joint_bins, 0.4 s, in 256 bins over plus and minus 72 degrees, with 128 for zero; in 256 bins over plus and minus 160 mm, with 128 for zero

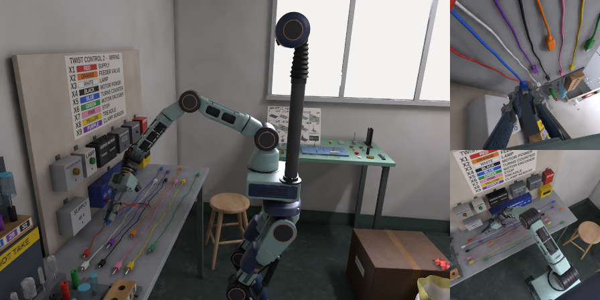R joints -6 60 5 80 -111 -48 62, 631 306 82, 11 76 -64, -97 23 12, 15. Torso joints 382. Base. Camera 44 1430 744, 11 -95 -30, -99 -12 2

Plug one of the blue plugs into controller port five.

133 111 125 144 132 121 151 0 128 128 128 128
